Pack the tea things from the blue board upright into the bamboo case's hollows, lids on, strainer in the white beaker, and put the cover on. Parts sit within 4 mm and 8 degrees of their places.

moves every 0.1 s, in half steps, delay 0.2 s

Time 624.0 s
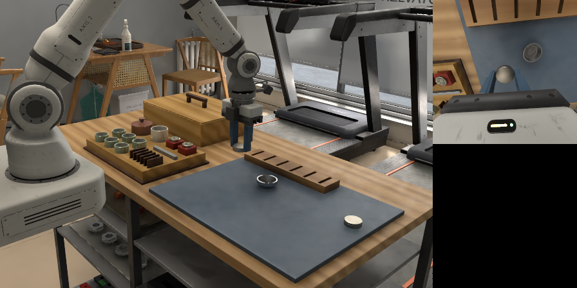C521 R520609548500600500565500424040e459484522

R421500571
R421500571
R423500571
R423502571
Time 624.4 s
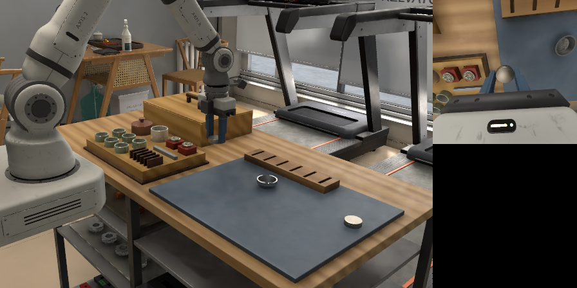C521 R501609565500600500565500424040e450481529

R423504571
R425508568
R430512563
R446520548
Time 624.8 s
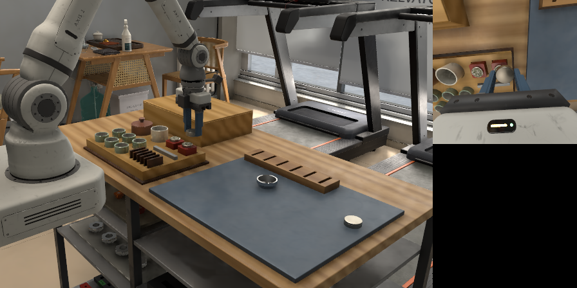C521 R484610580500600500565500424040e442481537

R465524533
R484520515
R497512505
R500506500
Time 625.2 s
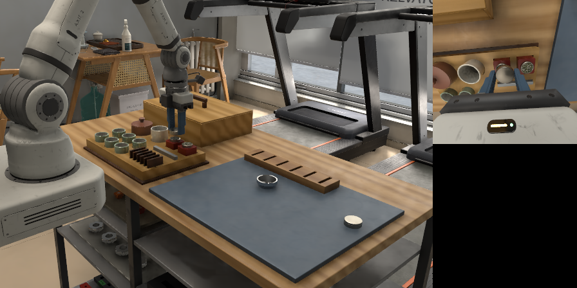C521 R476615588500600500565500424040e440483543

hold
R500502500
hold
hold
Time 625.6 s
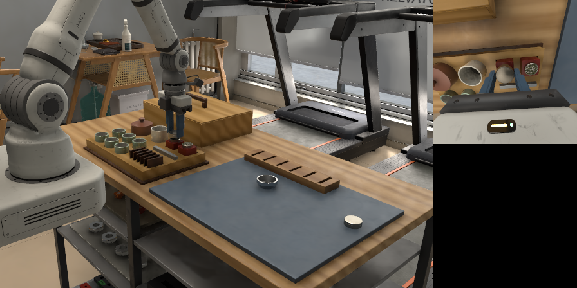C521 R476615588500600501565500424040e441484543

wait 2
R500504500
R500508500
R500510500
R500510500
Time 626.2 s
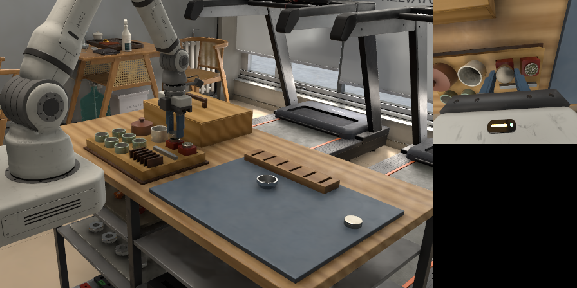C521 R476616588500600500565500424040e441484544

R500510500
R500512500
R500514498
R500516498
